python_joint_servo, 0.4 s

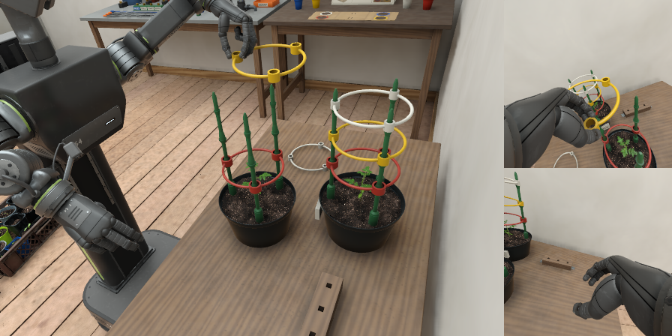R joints 127 75 -120 127 71 -55 81, 491 -242 303, 11 39 -91, 97 -24 2, 39, tips 12 13 105, 20 65 106, 5 65 105, -8 34 55, -18 32 50. L joints 133 52 -99 108 92 -73 78, 515 157 483, 11 -35 -93, -98 -21 -4, 18, tips 14 -22 105, 20 -52 105, 6 -54 105, -8 -34 51, -18 -34 46. Torso joints 646. Base. Camera 916 -461 737, -43 66 -62, 88 47 -11
right.servo_j([2.213, 1.308, -2.089, 2.218, 1.239, -0.967, 1.417])
right.gripper.move(0.039)
right.move_thumb(0.012, 0.013, 0.105)
right.move_index(0.020, 0.065, 0.106)
right.move_middle(0.005, 0.065, 0.105)
right.move_ring(-0.008, 0.034, 0.055)
right.move_little(-0.018, 0.032, 0.050)
left.servo_j([2.321, 0.906, -1.735, 1.877, 1.606, -1.280, 1.354])
left.gripper.move(0.018)
left.move_thumb(0.014, -0.022, 0.105)
left.move_index(0.020, -0.052, 0.105)
left.move_middle(0.006, -0.054, 0.105)
left.move_ring(-0.008, -0.034, 0.051)
left.move_little(-0.018, -0.034, 0.046)
torso.move(0.646)
base.move(0.000, 0.000, 0.000)

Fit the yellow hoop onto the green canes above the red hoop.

right.servo_j([2.211, 1.300, -2.089, 2.217, 1.237, -0.968, 1.424])
right.move_thumb(0.012, 0.014, 0.105)
right.move_ring(-0.008, 0.034, 0.054)
left.servo_j([2.319, 0.911, -1.736, 1.875, 1.606, -1.277, 1.348])
left.gripper.move(0.003)
left.move_thumb(0.014, -0.027, 0.103)
left.move_index(0.020, -0.051, 0.105)
left.move_middle(0.005, -0.051, 0.104)
left.move_ring(-0.008, -0.035, 0.052)
left.move_little(-0.017, -0.034, 0.047)
base.move(-0.022, -0.068, 0.043)
